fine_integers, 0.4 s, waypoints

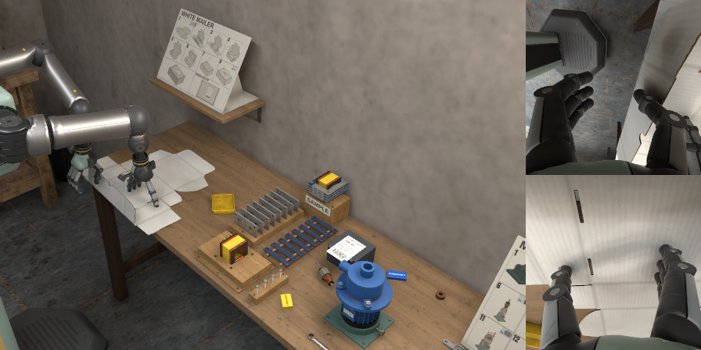R 536 -100 818, 0 1 -100, 0 100 1, 126, tips 0 -74 146, 23 73 147, 0 73 147, -23 73 147. L 384 53 861, -7 0 -100, 100 1 -7, 60, tips 0 40 145, 23 -38 146, 0 -38 146, -23 -38 146. Base. Camera -364 -1658 2160, 57 58 -58, 72 -69 2
53644,-10005,81796,-37,-31371,-95,12610,0,-7407,14575,2303,7294,14744,0,7313,14702,-2303,7307,14684,38407,5320,86063,-21706,-21966,703,5999,0,3995,14488,2303,-3769,14629,0,-3774,14638,-2303,-3789,14626,0,0,0

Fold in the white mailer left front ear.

53404,-10162,80852,-8,-31387,115,11497,0,-7107,14675,2303,7032,14789,0,7213,14702,-2303,7347,14685,37938,5143,86408,-21752,-21863,742,6493,0,4450,14443,2303,-3725,14634,0,-3740,14626,-2303,-3780,14629,-9,14,7
